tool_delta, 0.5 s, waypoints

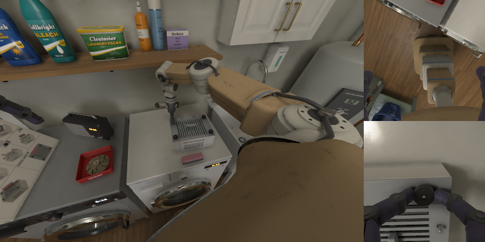R -58 520 537, 0 100 -1, -11 1 99, 21, tips 0 -20 146, 0 18 146. L -338 160 119, 0 100 0, 71 0 71, 126, tips 0 75 146, 0 -74 147. Base. Head -45 44. Camera 646, 0 70 72, 100 0 0

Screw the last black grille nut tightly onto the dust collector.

R500500499500500439511t500495500i500505500 L500500500
